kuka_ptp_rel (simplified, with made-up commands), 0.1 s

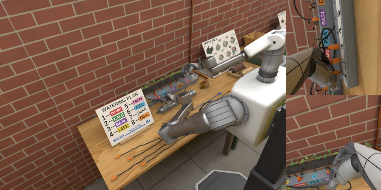R joints 62 66 -83 112 12 -34 144, 704 -159 214, 25 71 -66, 93 -36 -2, 12, tips 16 31 122, 18 71 123, 7 47 80, -11 44 72. L joints 39 19 -66 88 -22 -88 26, 671 104 58, 38 73 -56, -89 45 -1, 1, tips 18 -38 122, 19 -62 123, 7 -49 67, -11 -47 60. Torso joints 763. Base. Camera -228 740 1003, 70 -38 -60, -55 -83 -12

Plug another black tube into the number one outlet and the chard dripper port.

R: GRIP(11.3)
L: GRIP(0.0)
L: SET_thumb({thumb_x 0.0, thumb_y 0.0, thumb_z 1.0})
